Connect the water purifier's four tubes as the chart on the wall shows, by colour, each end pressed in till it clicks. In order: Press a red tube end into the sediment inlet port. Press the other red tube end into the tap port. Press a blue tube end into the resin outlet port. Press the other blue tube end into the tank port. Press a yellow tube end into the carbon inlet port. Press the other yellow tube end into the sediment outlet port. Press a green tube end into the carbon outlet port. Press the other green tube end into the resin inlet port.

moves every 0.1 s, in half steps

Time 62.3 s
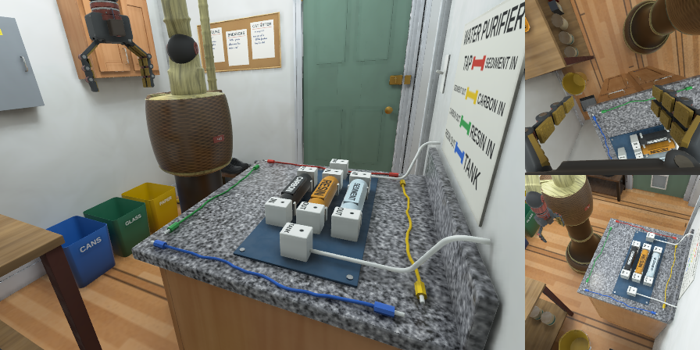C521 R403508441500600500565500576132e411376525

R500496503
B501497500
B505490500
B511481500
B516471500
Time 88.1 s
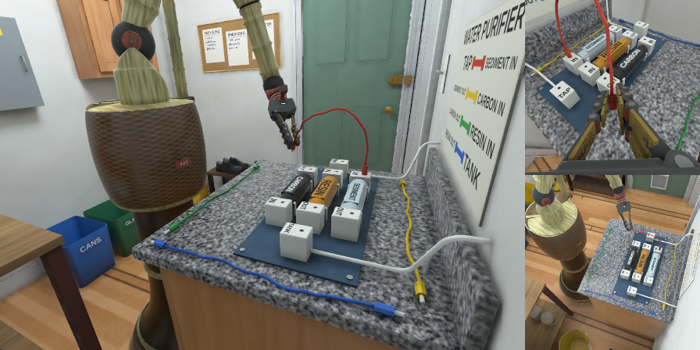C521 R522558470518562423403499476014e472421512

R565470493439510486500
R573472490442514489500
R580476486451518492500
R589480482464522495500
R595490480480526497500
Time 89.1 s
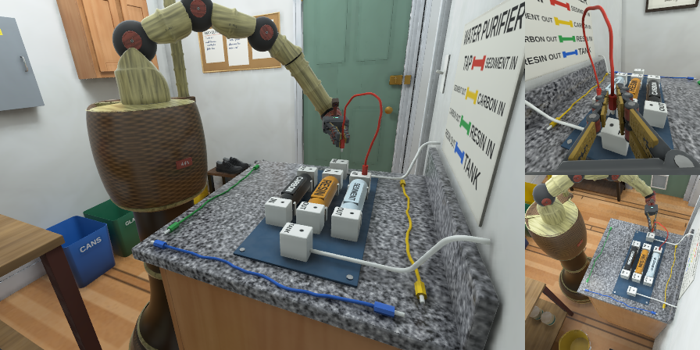C521 R562558464490512401401498510014e498472513

R497518500
R497504500
hold
hold
hold
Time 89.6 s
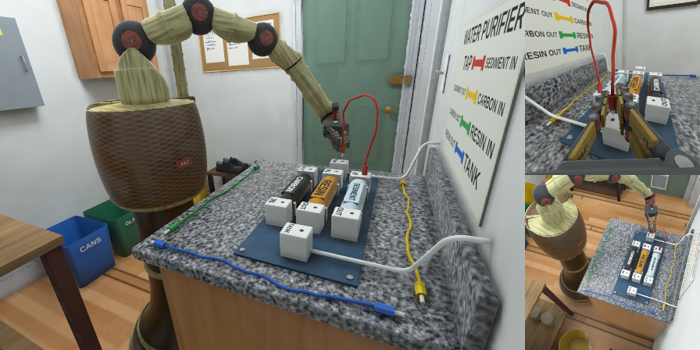C521 R562561464491512401400499509014e499475513

hold
R497502500498500501500
R497508500
R498510497498500501500
R498506497
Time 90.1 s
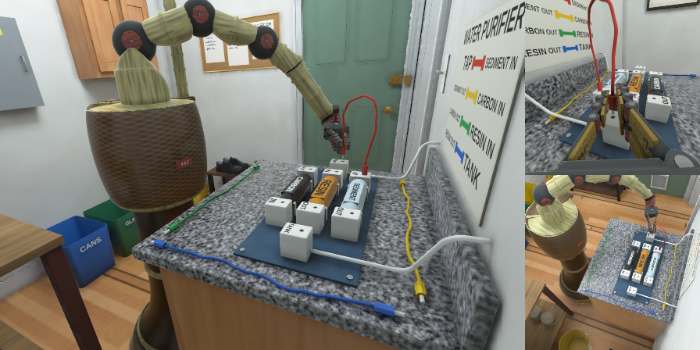C521 R562563464490512401400498509014e499478513

R497502500
R496498501
hold
hold
hold
hold
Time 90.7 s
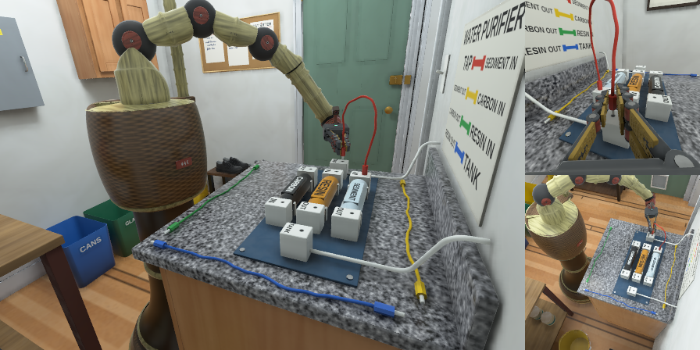C521 R562564464491511401400498509014e499478513

R497498500
R496500498
R496504498
R496506498
R496508501
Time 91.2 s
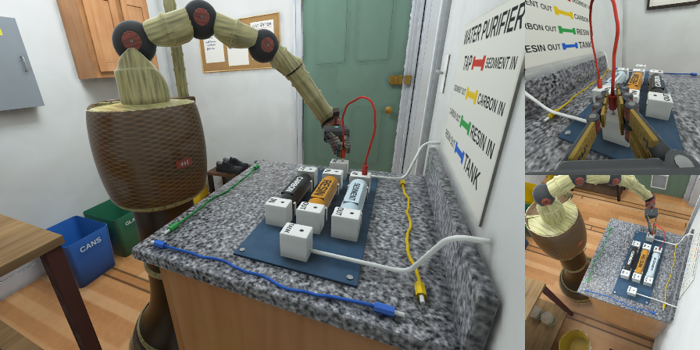C521 R562566463490511401400498509014e499480513

R496508501
hold
hold
hold
R497506500
R497512500
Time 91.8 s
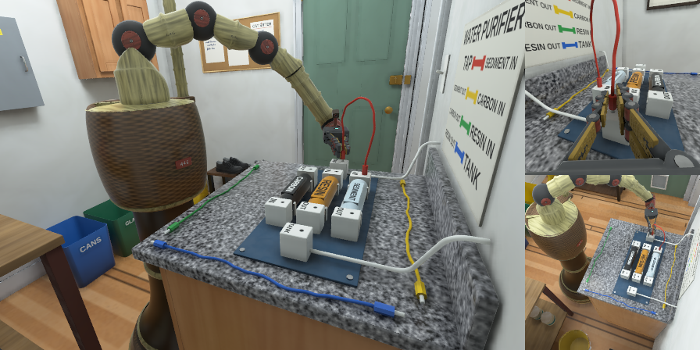C521 R562567464490511401400498509014e499482513

R497514500
R496516498
R496518498
R496518498
hold
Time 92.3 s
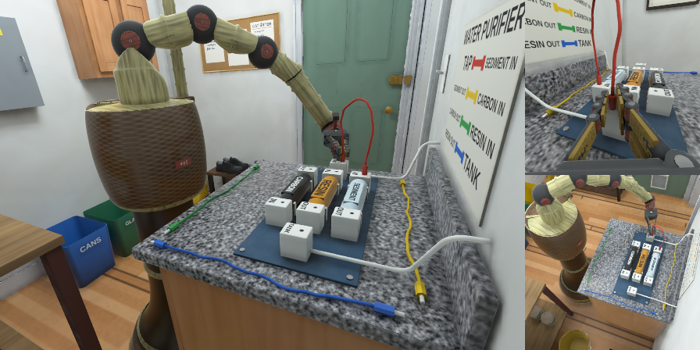C521 R562569464490510401400498510014e499486513

R496512498
hold
hold
R496502498
R496494498
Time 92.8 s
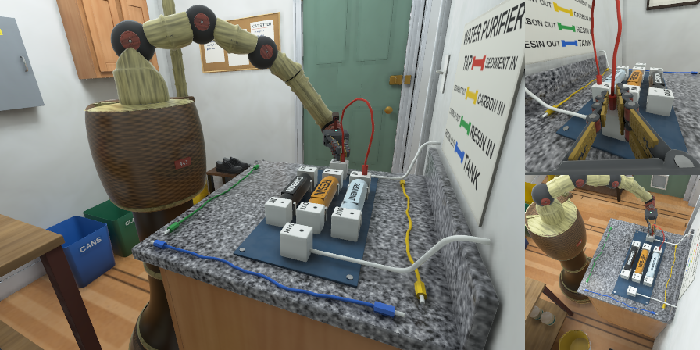C521 R562569464490510401400498509014e499486513

R496492498
hold
hold
R497494500502500499510
R497496500500500500514
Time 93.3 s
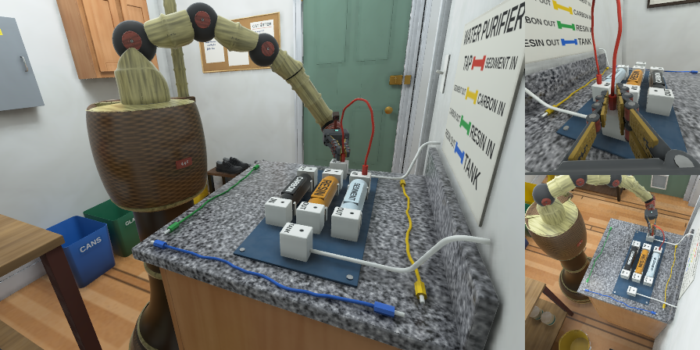C521 R562569463490512401400497510014e499483513

hold
hold
hold
hold
hold
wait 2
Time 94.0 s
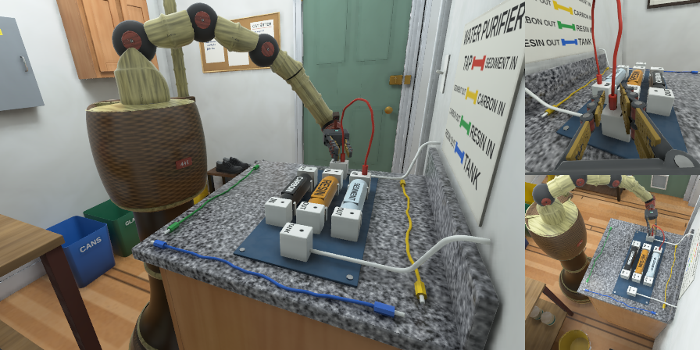C521 R562569463490511401400497509028e499484513

R499496521
R496494541502500499500
R476482548506500498500
R450470533512500499500
R429464499520500497500
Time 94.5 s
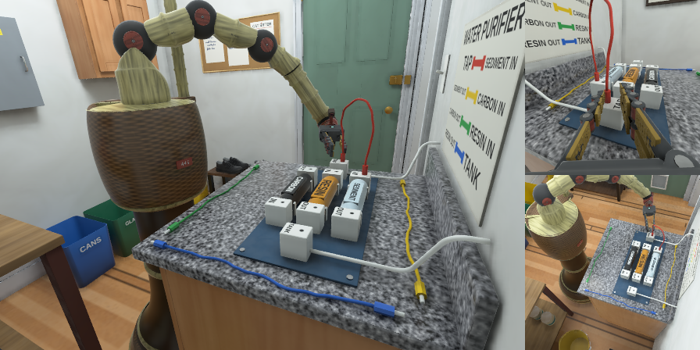C521 R560568471491514401400498509028e497477518

R415470462530502497500
R415474434536504495500
R420480422538504496500
R430484415538508496500
R439486411538512496500
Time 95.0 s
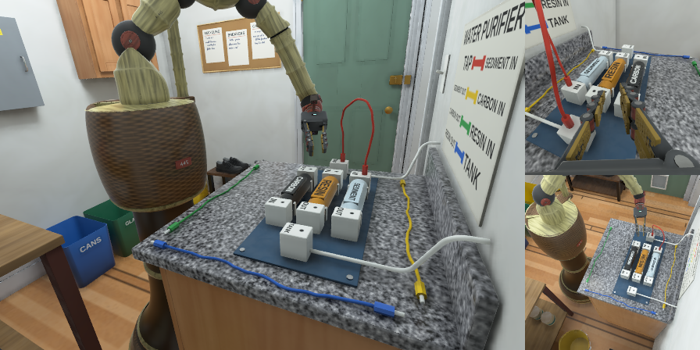C521 R540562459492540409400498508028e490442506

R450486408538520494500
R456486406535526493500
R463488405534530492500
R468490406531534491500
R474492407530536490500
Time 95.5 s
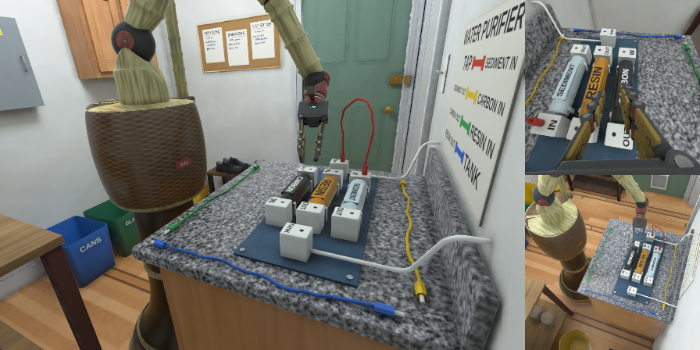C521 R528560432477569432405499531028e484425482

R478492409527538489500
R481492409525538486500
R485494408523540485500
R487496407522540483500
R491496406521542481500
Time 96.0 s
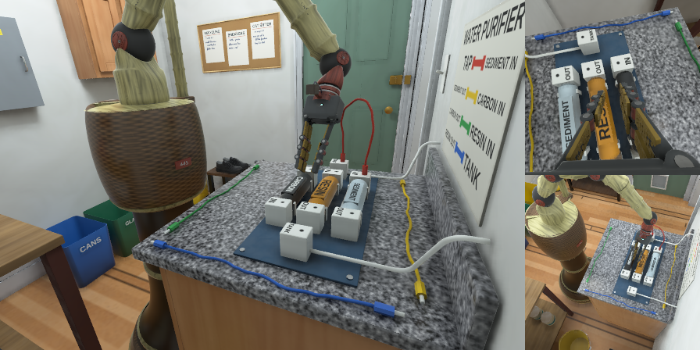C521 R525559408468586460421499562028e480421458

R493496405518544481500
R494498404517544479500
R498500401516546478500
R499500400513548477500
R502504398512550476500
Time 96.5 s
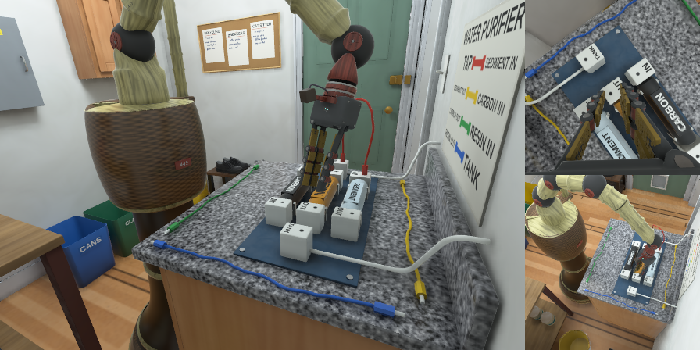C521 R525560383473595487453499588028e475425435

R507506394508552474500
R512508390504554472500
R513510389504554472500
R518514385501556472500
R523518385498558474500
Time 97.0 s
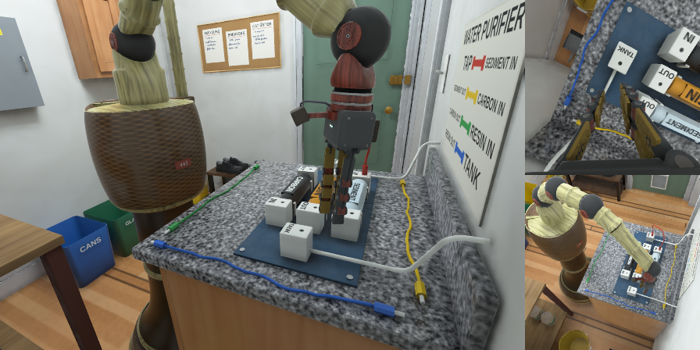C521 R529563354493600501500499600028e469437416

R528526385495556476500
R533532389493552478500
R531540409493540485500
R526542432494528492500
R516540462495514496500
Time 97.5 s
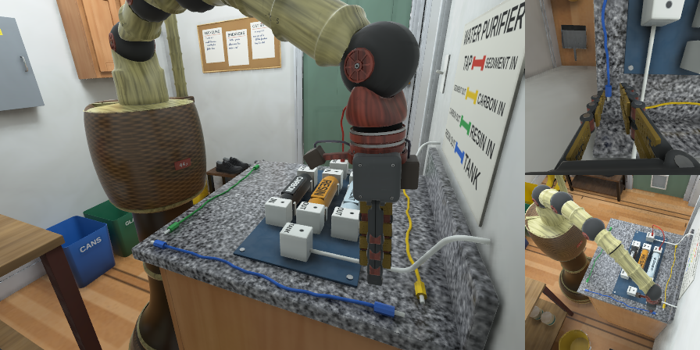C521 R537572328507600498539499592028e468461403

R509532486
R503516500
hold
R498496504499500498500
hold
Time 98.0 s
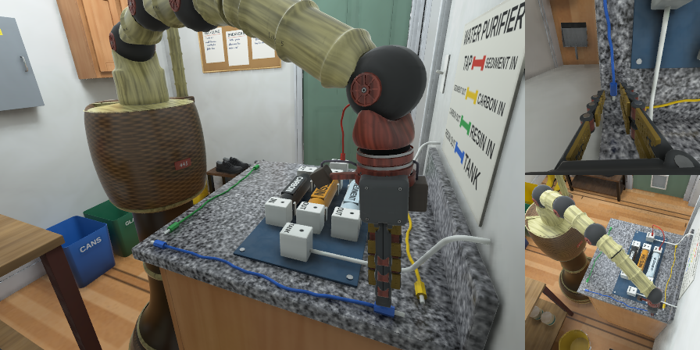C521 R538577325508600496541500591028e468467402

hold
R494512509498502501500
R491526514498504501500
R490536513
R494530505500502500500
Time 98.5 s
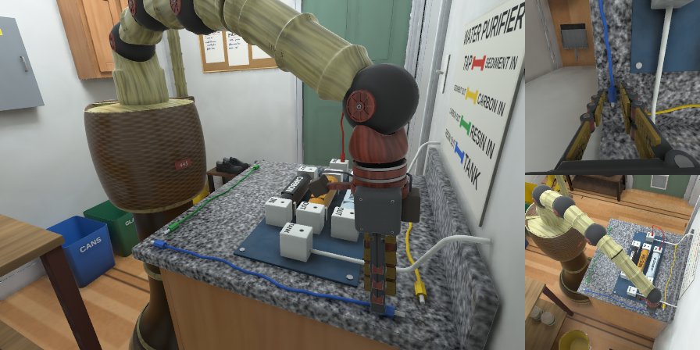C521 R538582326508600496543500590028e469469402

R495526504
R495518504
R497506502
Re505516494
hold
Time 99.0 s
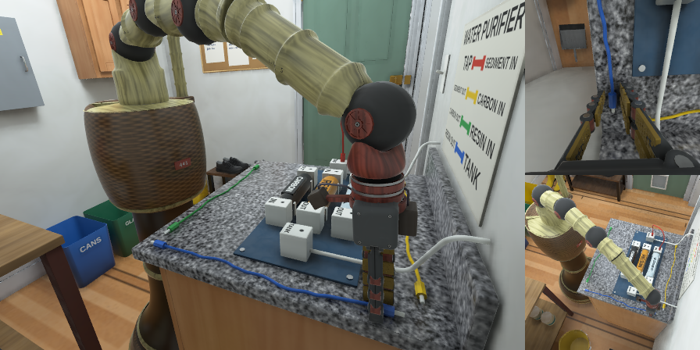C521 R537586326508600496543500590028e469473402

R498502504499500498472
hold
hold
hold
hold
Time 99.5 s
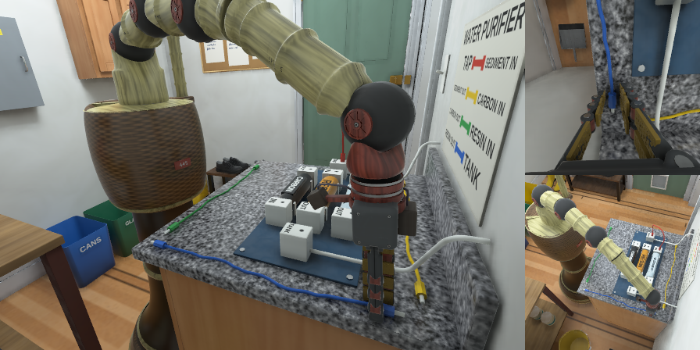C521 R538586327508600497543499590024e469472402

R496502501
hold
hold
hold
hold
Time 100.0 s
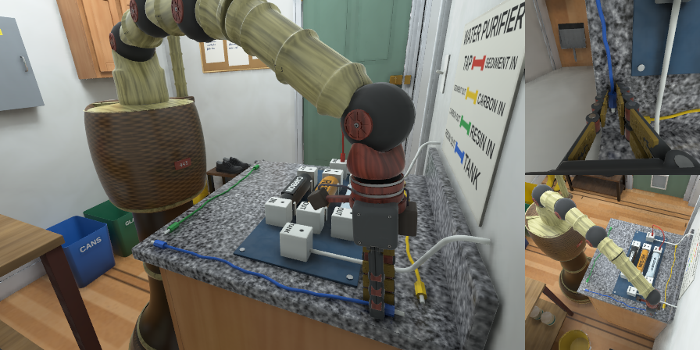C521 R538587327508600496543500590015e469472402

hold
hold
R495474506498502501500
R499444511498506501500
R507404522500522500500
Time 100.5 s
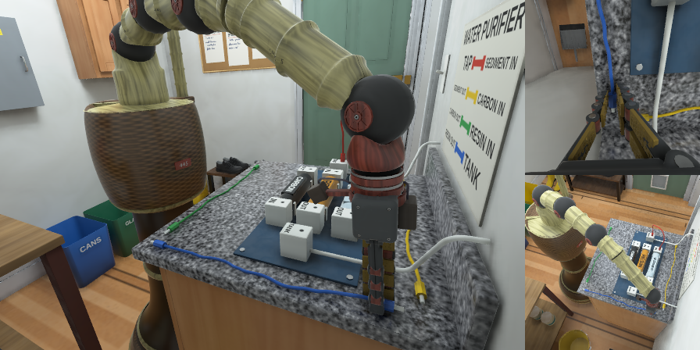C521 R538582327508600495545501589014e469466402

R512386536500540500500
R518384547501558502500
R521392554503568500500
R521404557503578500500
R519410558503582500500
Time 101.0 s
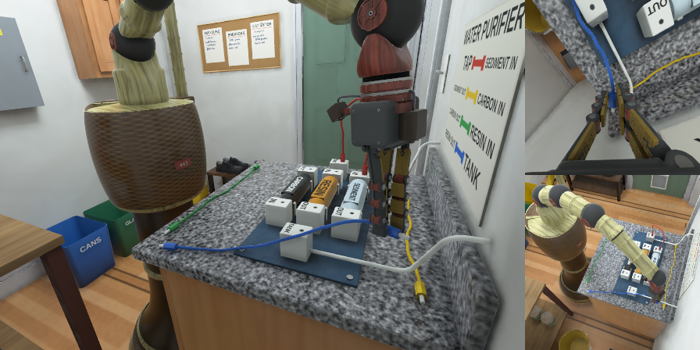C521 R542556338506599492583500556014e470441412

R515418559510586503500
R511426560518586504500
R503440556528580501500
R498450554536574498500
R490462550545568493500
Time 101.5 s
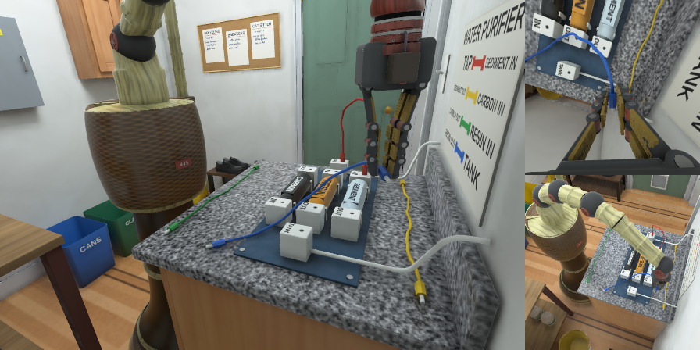C521 R545539353502600506599499487014e471432416

R486468548549560488500
R480480546551550481500
R476486544551542474500
R473496543553532470500
R469504541551522468500
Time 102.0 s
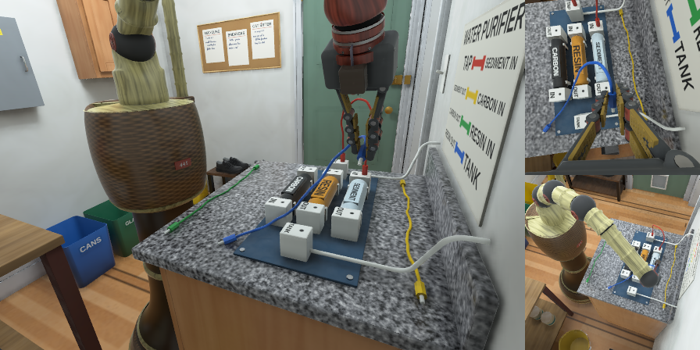C521 R541535365527587541585499447014e460428409

R469514539550512467500
R468520537550504467500
R468528534549500465500
R467532533547500466500
R464538532544500466500
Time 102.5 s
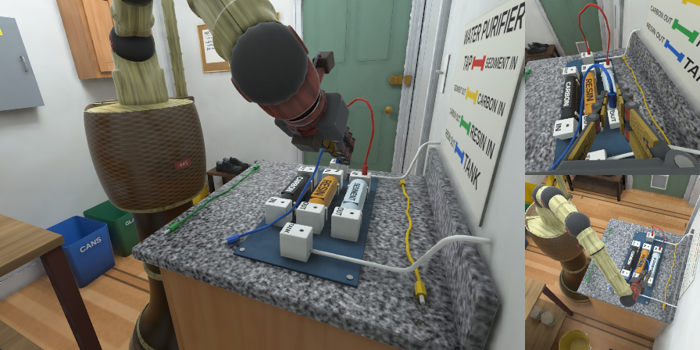C521 R533541373550552570581500442014e452442398

R463544531541500468500
R463554531540500470500
R463560528535500473500
R468562524527500479500
R476558518519500485500
